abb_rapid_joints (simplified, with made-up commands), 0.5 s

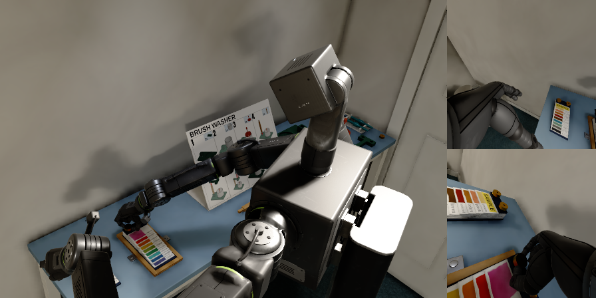R joints 55 14 -87 54 34 -36 49, 617 -55 42, 0 0 -100, 96 26 1, 10, tips 15 23 91, 14 54 93, 5 37 59, -8 35 52, -18 34 47. L joints 91 90 -99 129 -118 49 -85, 461 303 331, 17 -56 -81, -84 -51 18, 81, tips 12 11 103, 20 -89 104, 5 -90 106, -8 -34 55, -18 -33 50. Torso joints 863. Base. Camera -125 761 1157, 37 -72 -58, -86 -51 8
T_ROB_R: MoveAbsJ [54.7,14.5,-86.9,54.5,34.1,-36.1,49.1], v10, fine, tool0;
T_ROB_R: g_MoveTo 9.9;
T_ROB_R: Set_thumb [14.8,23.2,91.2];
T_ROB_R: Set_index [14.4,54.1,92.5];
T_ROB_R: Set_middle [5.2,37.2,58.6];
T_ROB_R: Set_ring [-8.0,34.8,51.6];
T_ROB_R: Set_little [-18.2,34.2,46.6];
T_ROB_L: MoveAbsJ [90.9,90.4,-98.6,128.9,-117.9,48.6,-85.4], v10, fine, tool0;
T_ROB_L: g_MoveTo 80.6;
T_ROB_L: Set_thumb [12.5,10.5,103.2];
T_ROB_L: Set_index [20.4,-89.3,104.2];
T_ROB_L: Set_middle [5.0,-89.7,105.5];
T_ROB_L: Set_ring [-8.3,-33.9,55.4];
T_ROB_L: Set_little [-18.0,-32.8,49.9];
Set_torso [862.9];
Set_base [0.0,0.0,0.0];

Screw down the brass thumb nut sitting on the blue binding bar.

T_ROB_R: MoveAbsJ [54.7,14.4,-86.9,54.4,34.1,-36.2,49.2], v10, fine, tool0;
T_ROB_R: g_MoveTo 13.5;
T_ROB_R: Set_thumb [5.0,21.6,90.5];
T_ROB_R: Set_index [23.4,56.4,91.6];
T_ROB_R: Set_middle [5.2,37.3,58.0];
T_ROB_R: Set_ring [-8.1,34.8,51.3];
T_ROB_R: Set_little [-17.7,34.2,45.7];
T_ROB_L: MoveAbsJ [90.9,90.4,-98.6,128.9,-117.9,48.6,-85.3], v10, fine, tool0;
T_ROB_L: Set_thumb [12.4,9.7,102.8];
T_ROB_L: Set_index [20.4,-89.4,104.5];
T_ROB_L: Set_middle [4.9,-89.9,105.5];
T_ROB_L: Set_ring [-8.4,-34.1,55.5];
T_ROB_L: Set_little [-17.8,-32.8,49.9];
Set_base [0.0,-0.1,0.0];
